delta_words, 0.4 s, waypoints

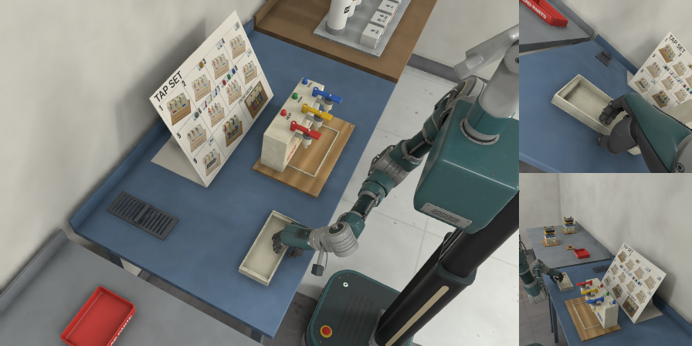R 158 1216 616, -16 98 7, -88 -17 45, 22, tips 15 28 125, 24 65 126, 6 66 126, -10 40 66, -21 39 60. Base. Camera 2042, 5 80 59, 100 -7 0

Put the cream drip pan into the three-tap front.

R down 1 close 8t500505500i500495500m500496500r500500500l500500499 B500500500
